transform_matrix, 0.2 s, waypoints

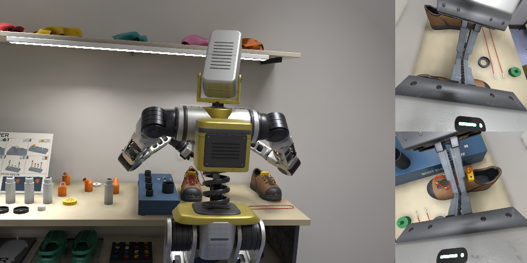R 488 -60 164, 22 60 -77, 98 -13 17, 4. L 489 -38 173, 0 -79 -61, -98 13 -17, 4. Base. Camera -1253 268 554, 98 -15 -13, -15 -99 6
right matrix: -0.007 0.977 0.215 0.488 0.789 -0.127 0.602 -0.060 0.615 0.174 -0.769 0.164; gripper: 0.004
left matrix: -0.213 -0.977 0.003 0.489 -0.596 0.128 -0.793 -0.038 0.774 -0.171 -0.609 0.173; gripper: 0.004
base: 0.000 0.000 0.000

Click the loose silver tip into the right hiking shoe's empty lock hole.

right matrix: -0.005 0.977 0.213 0.488 0.794 -0.126 0.595 -0.061 0.608 0.172 -0.775 0.164; gripper: 0.013
left matrix: -0.218 -0.976 0.007 0.488 -0.591 0.127 -0.797 -0.037 0.777 -0.178 -0.604 0.174; gripper: 0.000
